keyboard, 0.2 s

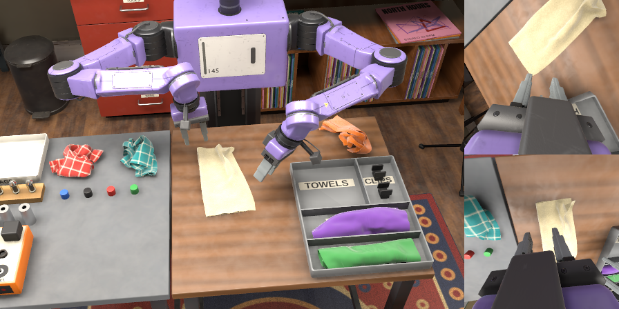R -128 1070 1097, 10 99 2, 98 -10 18, 42. L 61 1081 970, -42 90 -5, 55 30 78, 39. Base. Camera 1177, -2 72 69, 100 2 0

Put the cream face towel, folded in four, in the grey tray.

R> a2 s5 i1 e7 z3 L> a4 f1 w5 i1 q3 l1 z3
